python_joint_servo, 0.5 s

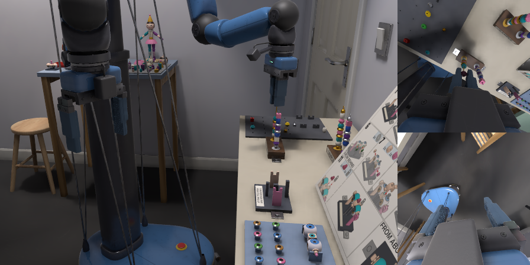R joints 34 2 113 0 -114 -34, 373 -410 168, 0 0 -100, 0 -100 0, 94. L joints -16 12 94 0 -106 69, 488 99 138, 0 0 -100, 80 -60 0, 14. Torso joints 842. Base. Camera 887 -777 403, -57 74 -36, 80 61 -1
right.servo_j([0.586, 0.026, 1.968, 0.000, -1.994, -0.586])
right.gripper.move(0.094)
left.servo_j([-0.279, 0.204, 1.649, 0.000, -1.855, 1.203])
left.gripper.move(0.014)
torso.move(0.842)
base.move(0.000, 0.000, 0.000)

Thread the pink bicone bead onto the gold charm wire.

left.servo_j([-0.281, 0.195, 1.576, 0.000, -1.773, 1.205])
left.gripper.move(0.029)
